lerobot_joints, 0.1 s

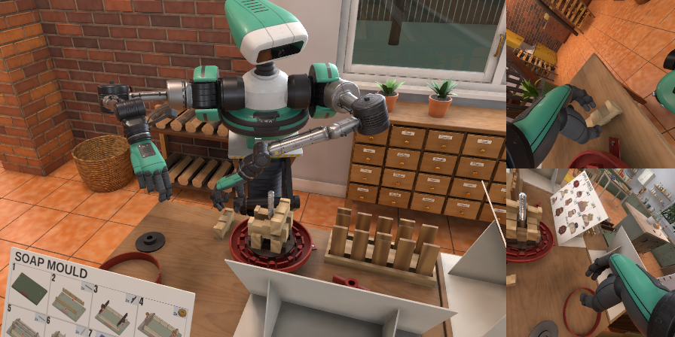R joints 114 79 -92 109 97 -64 1, 506 -298 1051, 1 1 -100, 87 50 1, 36, tips 15 21 124, 24 72 126, 6 72 125, -10 40 66, -21 39 60. L joints 105 18 -110 110 94 -33 -24, 350 -134 879, 20 -6 -98, 33 94 1, 37, tips 15 -21 124, 24 -72 125, 7 -73 125, -10 -41 66, -21 -39 59. Torso joints 233. Base. Camera 1321 -72 1598, -86 2 -51, 3 100 -2
{"right_j1.pos": 114.0, "right_j2.pos": 78.9, "right_j3.pos": -92.0, "right_j4.pos": 108.9, "right_j5.pos": 96.9, "right_j6.pos": -64.5, "right_j7.pos": 0.9, "right_grip.pos": 37, "right_thumb_x.pos": 15.1, "right_thumb_y.pos": 21.4, "right_thumb_z.pos": 124.4, "right_index_x.pos": 23.7, "right_index_y.pos": 72.3, "right_index_z.pos": 125.9, "right_middle_x.pos": 6.0, "right_middle_y.pos": 72.3, "right_middle_z.pos": 125.1, "right_ring_x.pos": -9.9, "right_ring_y.pos": 39.9, "right_ring_z.pos": 65.9, "right_little_x.pos": -21.5, "right_little_y.pos": 38.9, "right_little_z.pos": 59.6, "left_j1.pos": 105.3, "left_j2.pos": 17.6, "left_j3.pos": -109.7, "left_j4.pos": 110.0, "left_j5.pos": 93.7, "left_j6.pos": -33.1, "left_j7.pos": -24.1, "left_grip.pos": 38, "left_thumb_x.pos": 15.4, "left_thumb_y.pos": -20.8, "left_thumb_z.pos": 124.4, "left_index_x.pos": 24.0, "left_index_y.pos": -72.1, "left_index_z.pos": 125.4, "left_middle_x.pos": 6.7, "left_middle_y.pos": -72.8, "left_middle_z.pos": 125.5, "left_ring_x.pos": -9.9, "left_ring_y.pos": -40.7, "left_ring_z.pos": 66.4, "left_little_x.pos": -21.0, "left_little_y.pos": -39.4, "left_little_z.pos": 59.3, "t1.pos": 233.2, "forward.pos": 0.0, "left.pos": 0.0, "turn_left.pos": 0.0}

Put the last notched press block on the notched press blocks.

{"right_j1.pos": 114.0, "right_j2.pos": 78.9, "right_j3.pos": -92.0, "right_j4.pos": 108.9, "right_j5.pos": 96.9, "right_j6.pos": -64.5, "right_j7.pos": 1.0, "right_grip.pos": 37, "right_thumb_x.pos": 15.4, "right_thumb_y.pos": 20.6, "right_thumb_z.pos": 124.5, "right_index_x.pos": 23.7, "right_index_y.pos": 72.3, "right_index_z.pos": 125.8, "right_middle_x.pos": 5.9, "right_middle_y.pos": 71.6, "right_middle_z.pos": 125.0, "right_ring_x.pos": -9.9, "right_ring_y.pos": 40.6, "right_ring_z.pos": 65.3, "right_little_x.pos": -21.0, "right_little_y.pos": 39.2, "right_little_z.pos": 59.7, "left_j1.pos": 104.9, "left_j2.pos": 16.4, "left_j3.pos": -111.2, "left_j4.pos": 111.1, "left_j5.pos": 89.6, "left_j6.pos": -31.3, "left_j7.pos": -19.8, "left_grip.pos": 38, "left_thumb_x.pos": 15.6, "left_thumb_y.pos": -20.5, "left_thumb_z.pos": 124.4, "left_index_x.pos": 24.0, "left_index_y.pos": -72.1, "left_index_z.pos": 125.4, "left_middle_x.pos": 6.7, "left_middle_y.pos": -72.9, "left_middle_z.pos": 125.4, "left_ring_x.pos": -10.0, "left_ring_y.pos": -40.7, "left_ring_z.pos": 65.9, "left_little_x.pos": -21.5, "left_little_y.pos": -39.4, "left_little_z.pos": 58.6, "t1.pos": 233.2, "forward.pos": 0.0, "left.pos": 0.1, "turn_left.pos": 0.0}
